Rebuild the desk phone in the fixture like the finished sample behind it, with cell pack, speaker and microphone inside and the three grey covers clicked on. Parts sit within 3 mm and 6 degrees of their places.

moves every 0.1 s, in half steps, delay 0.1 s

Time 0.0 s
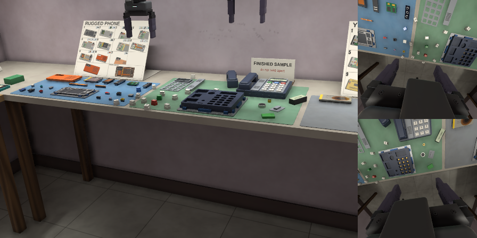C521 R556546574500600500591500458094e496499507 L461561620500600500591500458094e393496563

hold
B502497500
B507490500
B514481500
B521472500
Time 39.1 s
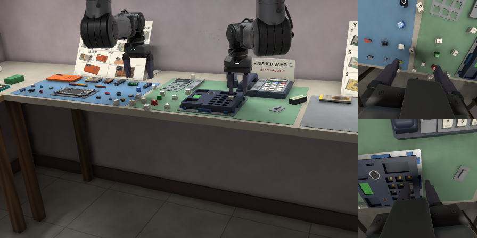C521 R553611585500600501596500472047e559545497 L456601619500600500591500458094e442540531

R622500500499446498500
R623500502499444498500
R625500501500446500500
R623500502500446500500
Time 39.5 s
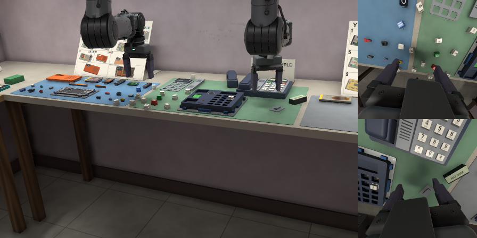C521 R580611586500600500599500513078e556545502 L456601619500600500591500458094e442540531

R614506503499450498500
R602512501499456498500
R570518499500470500500
R537520499500484500500
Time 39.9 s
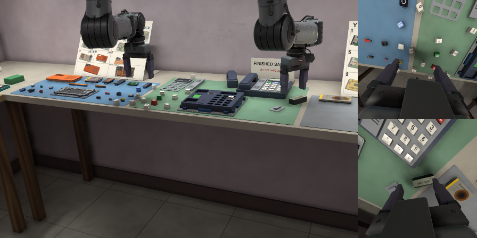C521 R604613586499600500588500548078e565545512 L457601620500600500591500458094e442540531

R512514500
hold
R500500500
hold
hold
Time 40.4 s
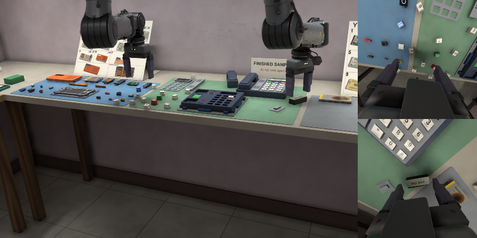C521 R607616586499600500586501551078e570545513 L456601619500600500591500458094e442540531

hold
R500510500
R501522502
R501526502
R502522499502498499500
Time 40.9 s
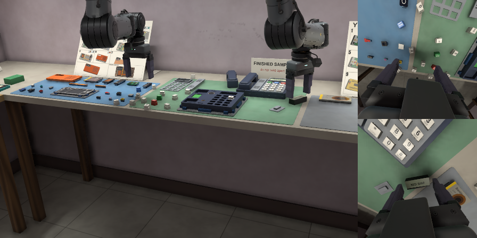C521 R607618586499600500586501551078e572544512 L456601619500600500591500458094e442540531

R500512500
R499504498500500500500
hold
R500500500500500500483
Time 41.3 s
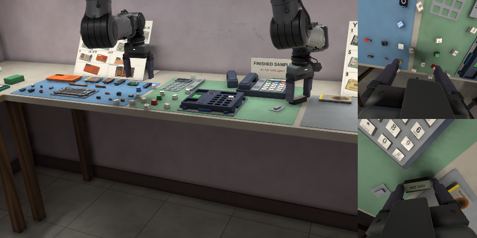C521 R607621586500600500586500552078e575544511 L457601619500600500591500458094e442540531

hold
hold
hold
hold
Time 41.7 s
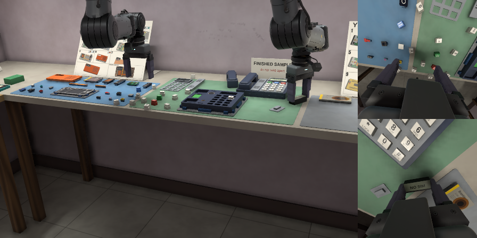C521 R607621586500600500586500552065e575544511 L457601619500600500591500458094e442540531

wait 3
R500490500
R498478501
R490458504500504500500
R478444506500510500500
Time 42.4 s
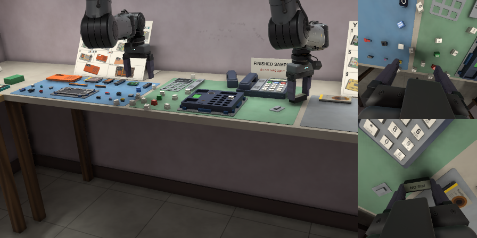C521 R607619586500600500586500552065e573544511 L457601619500600500591500458094e442540531

R446452512498524501500
R417468518499536503500
R398484525501544502500
R392496526501548502500
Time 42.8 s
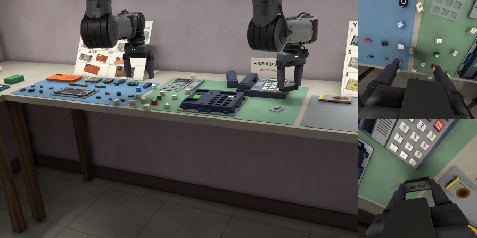C521 R596609589499600501593501536065e559546513 L456601620500600500591500458094e442540531

R389500526503548501500
R387500527504548502500
R386502528504550502500
R387502529504550502500
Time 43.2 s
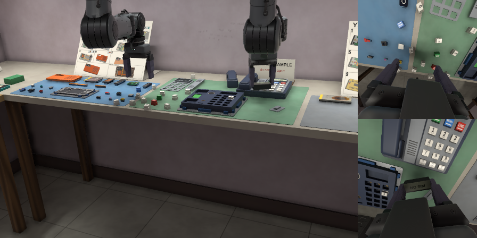C521 R568608595499600503600501494065e556546507 L457601619500600500591500458094e442540531

R396502526504546502500
R410504522503540501500
R439512516503526501500
R467518508501512502500
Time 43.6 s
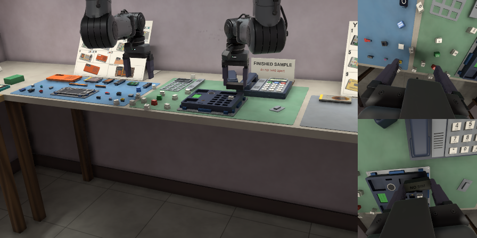C521 R548609600500600505593502464065e559546509 L456601619500600500591500458094e442540531

R489516502501504502500
R498512501
R500506500500500500500
R500502500
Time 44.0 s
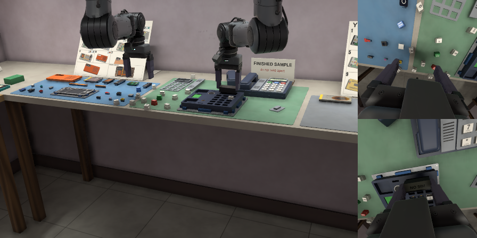C521 R543612601500600506591503459065e559546510 L456601619500600500591500458094e442540531

hold
hold
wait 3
R501500497
R501502497
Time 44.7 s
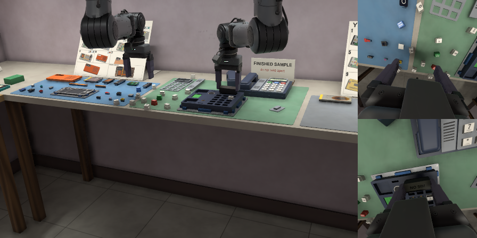C521 R543613601500600506591503459065e559546510 L457601619500600500591500458094e442540531

R502504499
R502506499
R502506499
R501506497497500499500
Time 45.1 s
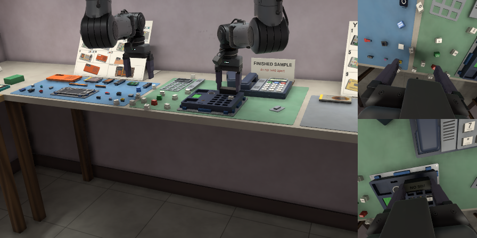C521 R544614601500600506591503459065e560546510 L457601619500600500591500458094e442540531

R502508499493500500500
R500510500490500499500
R500510500493500500500
R500510500
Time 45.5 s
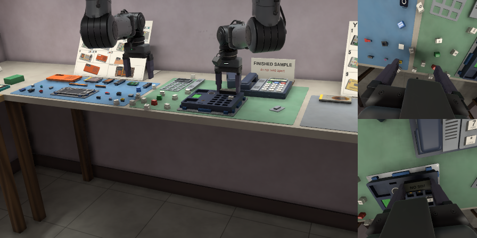C521 R544615601500600501591500459065e559546512 L456601620500600500591500458094e442540531

hold
R500502500
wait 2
R500500500500500500510
R500500500500500500506
hold
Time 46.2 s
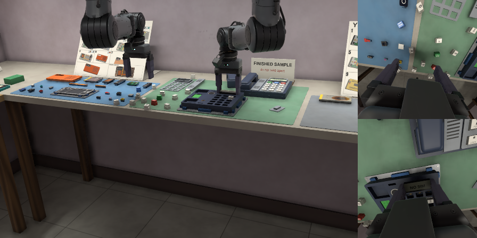C521 R544617601500600500591500459065e558546513 L456601619500600500591500458094e442540531

hold
hold
hold
hold
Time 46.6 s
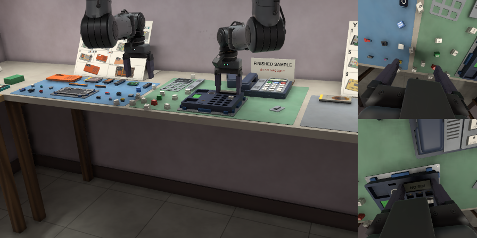C521 R544617601500600500591500459071e558546513 L457601619500600500591500458094e442540531

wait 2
R500498500
L501500502
R500496500 L508502505
R502488499 L519506512500498500460
R507472493 L545514531500498500460
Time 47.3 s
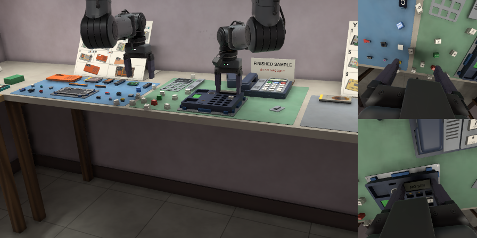C521 R544616601500600500591500459071e558546513 L458601620500600500591500458094e442540531

R518458484 L572520549500500500460
R545450466 L591524561
R567450445 L600526563
R583462426 L604528563499500498466
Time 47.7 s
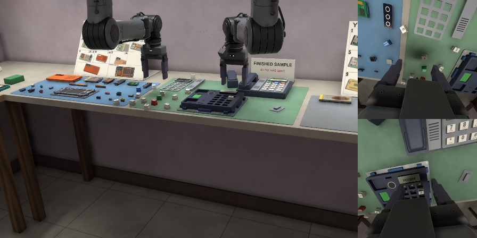C521 R551606595500600501591501459071e556546507 L474606632499600500591501459071e440544546

R591474419e460490438 L602528564
R593488418 L602528567502500499500
R591498419 L599526566
R591500419 L593524560
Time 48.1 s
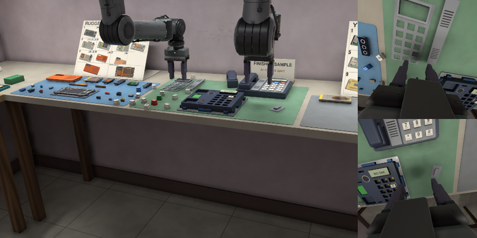C521 R571601577500600501591501459071e548544493 L497613646499600500591500459044e448545568

R592500420 L583522552
R586500426 L554514535
R574502436 L528506518
R547502455 L509504504
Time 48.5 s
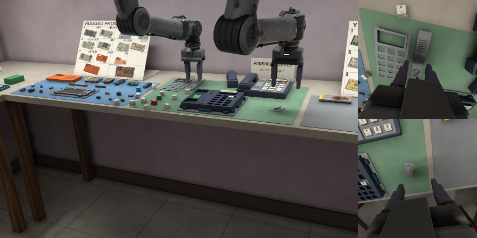C521 R590601560499600501591501459071e536541491 L512617656500600500591500459044e460541584

R526500477
R510500494
hold
hold
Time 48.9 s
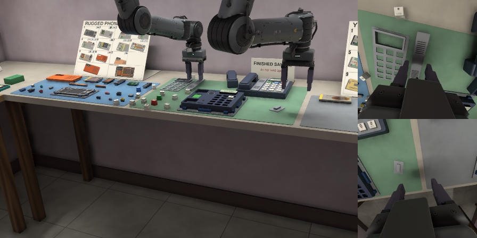C521 R595601556500600501591500459071e533541494 L513617656500600500591500459044e461541585

R500500500
hold
hold
L501512502
L501522502
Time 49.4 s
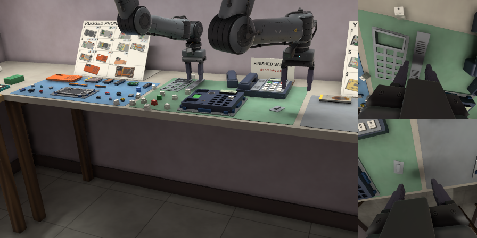C521 R595601556500600500591500459071e533541493 L513617657500600500591500459044e461541585

L500526500
L500524500
L500514500
hold
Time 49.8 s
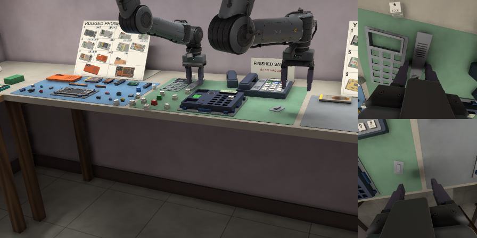C521 R595601556500600500591500459071e533541493 L513623657500600500591500459044e462540587

hold
L500500500500500500483
hold
hold
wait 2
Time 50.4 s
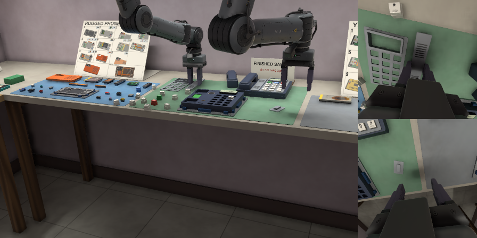C521 R595601556500600500591500459071e533541493 L513623657500600500591500459031e462540587

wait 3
L500494500
L500488500
L500474493
L504460479
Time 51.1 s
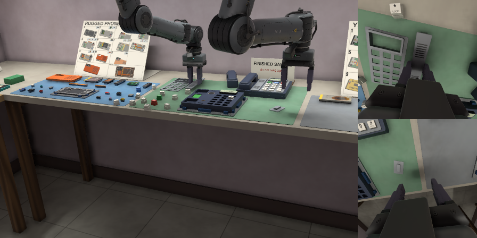C521 R595601556500600500591500459071e533541494 L513621656500600500591500459031e461540586

L508456448499500498500
L512462420
L516478399
L517490389499500498500
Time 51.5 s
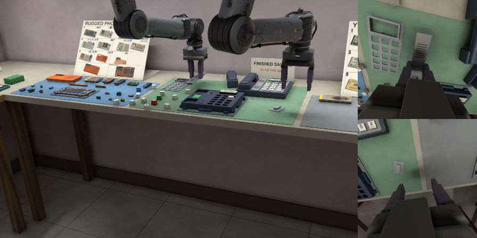C521 R595601556500600500591500459071e533541494 L515613646501600500591499459031e458543577

L517496389498500497500
L517500389
L517502389496500498500
L518502391498500497500
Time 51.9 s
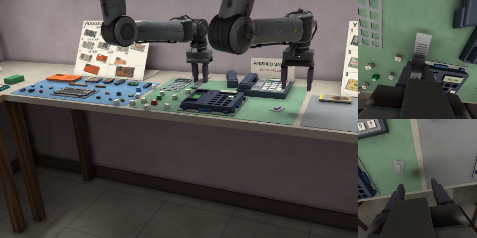C521 R595601556500600500591500459071e533541494 L519611621502600499591498459031e449546563

L517504398
L513508410499498498500
L508508441
L505506469
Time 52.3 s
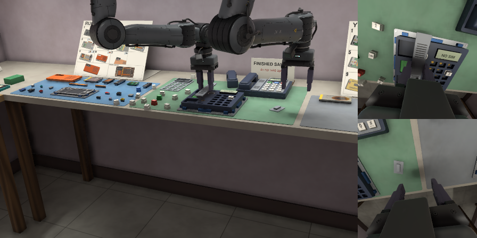C521 R595601556500600500591500459071e533541494 L522612597504600499591496459031e441545555

L503506489
L502508499
L501506502499502498500
hold
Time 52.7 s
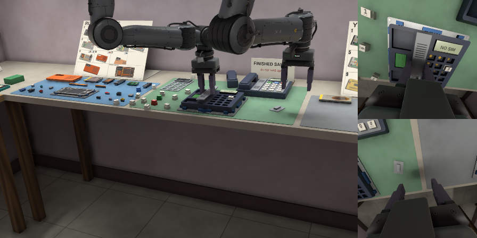C521 R595601556500600500591500459071e533541493 L523614594504600498591495459031e441545554

L500500500
hold
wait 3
L498500501499500503500
L497502502
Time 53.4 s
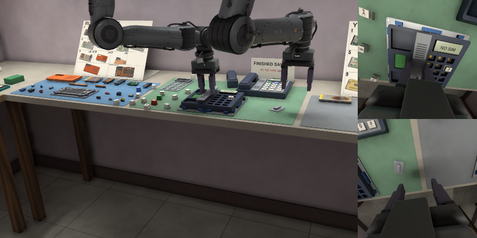C521 R595601556500600500591500459071e533541493 L523614594505600498591495459031e441545554

L498504501
L499506498
L500506500
L498506501501500502500
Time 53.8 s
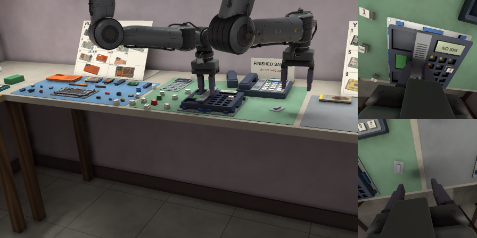C521 R595601556500600500591500459071e533541493 L522615595504600498591495459031e441545554

L500508500501500506500
L500508500504500510500
hold
L500500500501500502500
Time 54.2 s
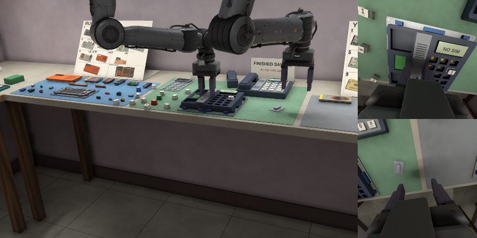C521 R595601556500600500591500459071e533541493 L523617595499600500591500458031e442546559

hold
hold
L500500500500500500510
L500500500500500500506
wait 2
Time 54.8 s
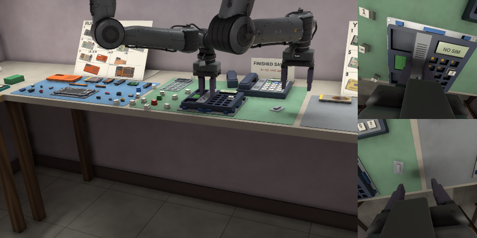C521 R595601556500600500591500459071e533541493 L523617595499600500591501459031e442546559

hold
hold
hold
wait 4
L500494500
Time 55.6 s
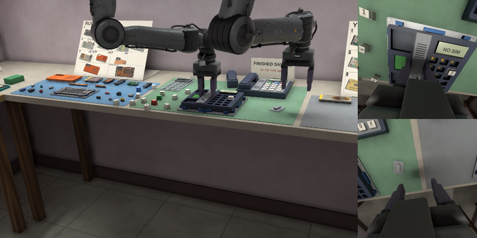C521 R595601556500600500591500459071e533541493 L523617595499600500591501459037e442546559

L500488500501500497500
L499490498
L499496498
L500498500
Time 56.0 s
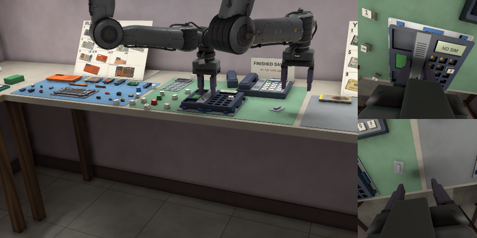C521 R595601556500600500591500459071e533541494 L522615594500600500591500459037e441546558

L501498502500500500475
hold
hold
hold
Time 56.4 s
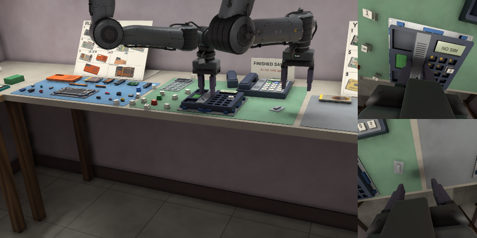C521 R595601556500600500591500459071e533541493 L522614595500600500591500459019e441546558

hold
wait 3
L500502500
L500504500
L500506500
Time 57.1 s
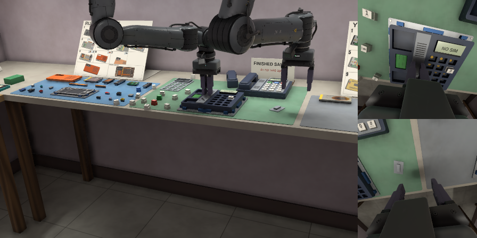C521 R595601556500600500591500459071e533541493 L523615595500600500591500459012e441546558

L500510500
L500512500
L499516498
L499522498
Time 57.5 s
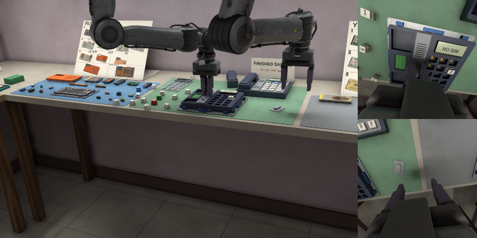C521 R595601556500600500591500459071e533541493 L523616595500600500591500458012e441545558

L499528498
L499532498
L500532500
hold
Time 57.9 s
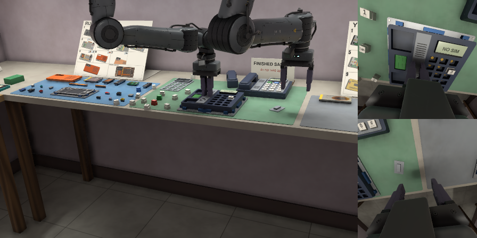C521 R595601556500600500591500459071e533541493 L523616595500600500591500458012e442545558

hold
L500516500
L498500501500500500500
L495492503500506500500
L490486506500518500518
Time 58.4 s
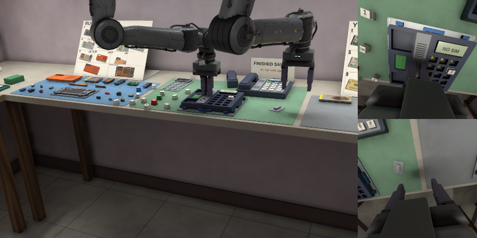C521 R595601556500600500591500459071e533541494 L522615595500600500590500457012e441546559

L473484514500542500500
L458486523500566500500
L449492531500582500500
L445498533500590500500
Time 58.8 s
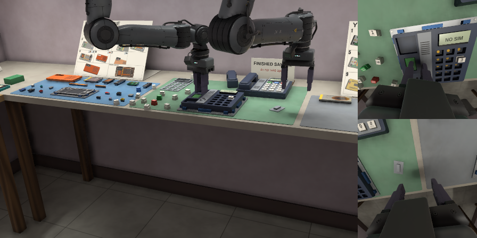C521 R595601556500600500591500459071e533541494 L515612599500600500568500426029e437545557

L444502534499594498500
L443504533500594500500
L444506532500592500500
L444510534500592500500
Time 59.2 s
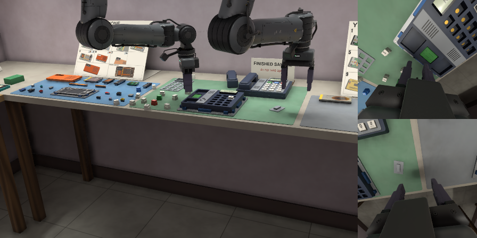C521 R595601556500600500591500459071e533541494 L501613607500600500493500400030e432544553

L449514531500586500500
L456514527500574500500
L469508519500550500500
L485504509500528500500
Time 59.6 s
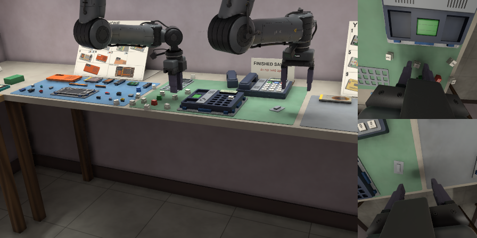C521 R595601556500600500591500459071e533541494 L492616613500600500445500417030e431544555

L495502503
hold
hold
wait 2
L500510500500498500500
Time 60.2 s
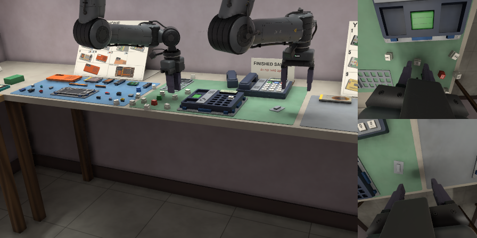C521 R595601556500600500591500459071e533541494 L491616613500600500438500421030e430544556

L499520498500496500500
L499524498501496502500
L500522500
L500514500500498500500
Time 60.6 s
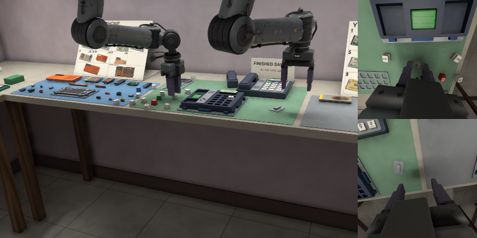C521 R595601556500600500591500459071e533541494 L490620613499600500440500420030e427544560

hold
hold
L500500500500500500483
hold
hold
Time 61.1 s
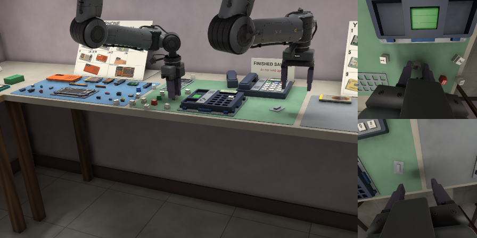C521 R595601556500600500591500459071e533541493 L490621613499600500441500419030e427544560

hold
hold
hold
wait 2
L502490499
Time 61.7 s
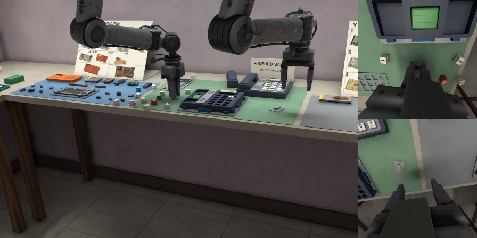C521 R595601556500600500591500459071e533541493 L490621613499600500441500420017e427544560

L505478497499496498500
L520458487499480498500
L538446474498462501500
L558456460497442499500
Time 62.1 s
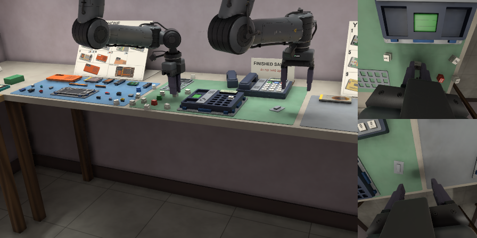C521 R595601556500600500591500459071e533541494 L492616612501600500446500416017e431544555

L571472452496428498500
L578488448496420498500
L583496447498418497500
L582500445497418495500
